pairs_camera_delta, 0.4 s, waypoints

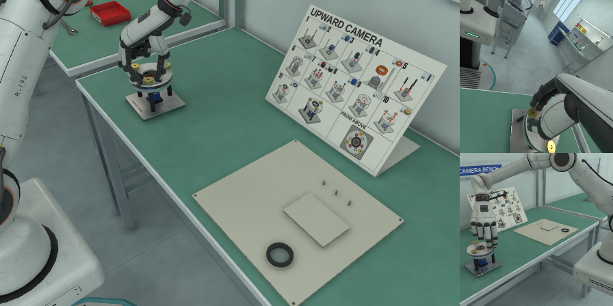R -226 -212 1111, 1 72 69, -100 7 -6, 29, tips 21 41 176, 34 91 178, 9 91 178, -14 57 94, -31 55 84. Camera 720, 0 -73 -68

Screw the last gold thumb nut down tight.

position x=+1 y=+2 z=+0 rotation rx=-1.3 ry=+0.1 rz=+0.0 grip=+1 thumb thumb_x=-1 thumb_y=+0 thumb_z=+1 index index_x=+0 index_y=-1 index_z=+0 ring ring_x=+0 ring_y=+0 ring_z=+0 little little_x=+0 little_y=+0 little_z=+0
